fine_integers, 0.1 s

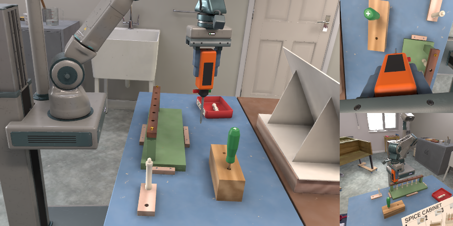R 492 -283 322, 1 -1 -100, -99 -12 -1, 42. Base. Camera 310 -1101 563, 10 91 -41, 99 -9 5
49234,-28254,32217,23495,-20807,226,4180,0,0,0

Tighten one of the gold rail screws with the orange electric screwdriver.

43347,-26986,32358,24895,-18952,113,3183,-16,2,0
